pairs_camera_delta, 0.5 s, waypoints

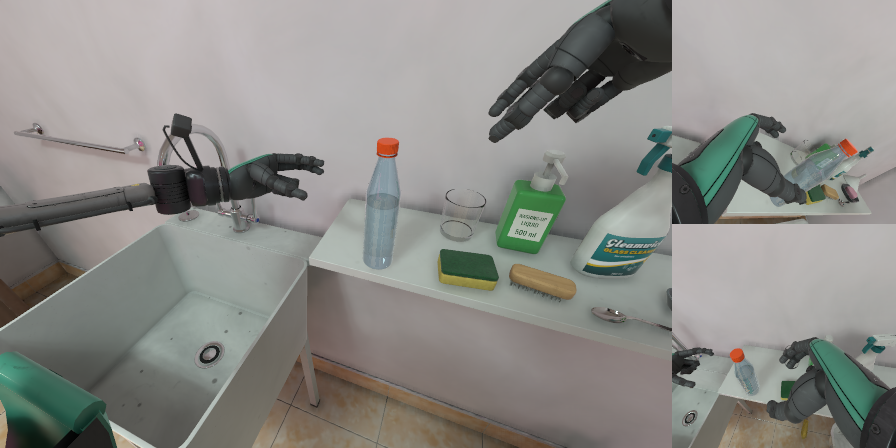R 177 -110 297, -48 54 69, 48 -50 72, 60, tips 15 9 124, 24 85 125, 6 84 125, -10 40 66, -21 40 59. L -48 -79 501, 97 24 -8, -21 58 -79, 92, tips 15 7 124, 24 -100 125, 6 -100 125, -10 -40 66, -21 -39 60. Camera 1405, -2 -81 -58

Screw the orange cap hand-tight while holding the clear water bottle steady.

done
